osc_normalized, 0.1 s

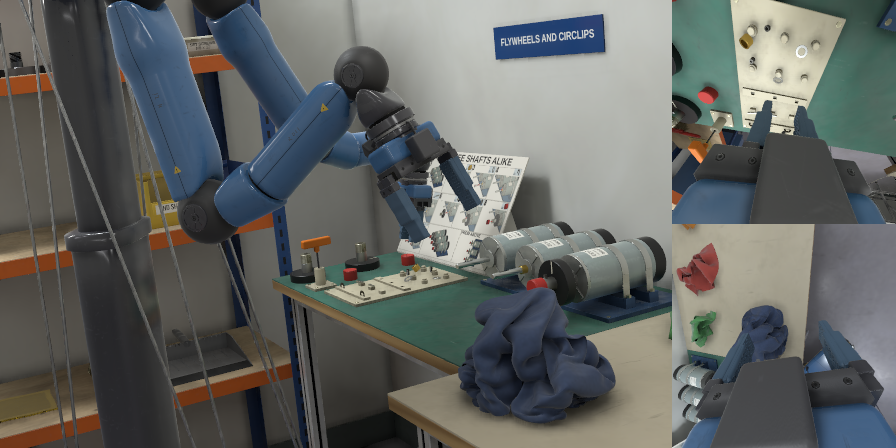R 506 -305 330, 43 -9 -90, -65 -72 -24, 94. L 357 590 122, -15 -7 -99, 58 -81 -3, 34. Camera 595 -1547 562, -19 97 -18, 98 17 -11

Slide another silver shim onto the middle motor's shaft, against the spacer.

[0.000, 0.000, 0.000, 0.000, 0.000, 0.000, -1.00, -0.031, 0.011, -0.009, -0.041, 0.021, 0.004, 0.28]
